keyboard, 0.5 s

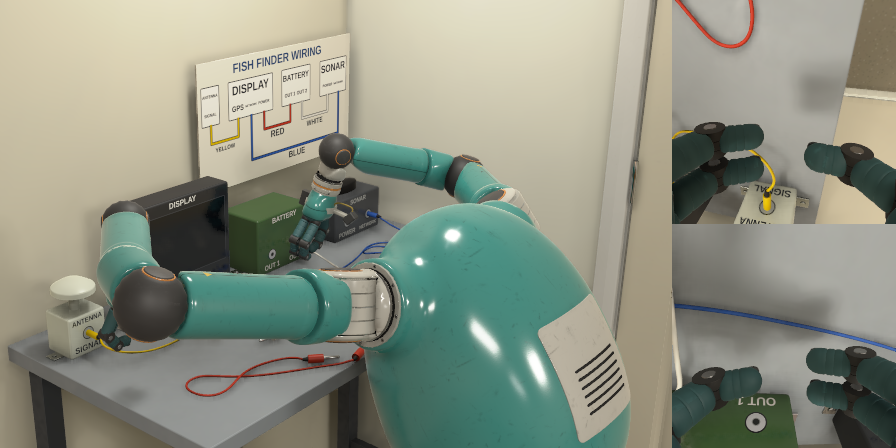R -53 800 1945, -26 97 1, -41 -11 -90, 27, tips 0 -23 129, 12 22 131, -12 22 130. L -323 770 1502, -4 96 26, -64 18 -75, 25, tips 0 21 130, 12 -21 131, -12 -20 130. Base. Camera 869, 0 35 94, 100 -1 0

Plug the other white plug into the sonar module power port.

R> a15 f7 s115 k2 q27 L> x1
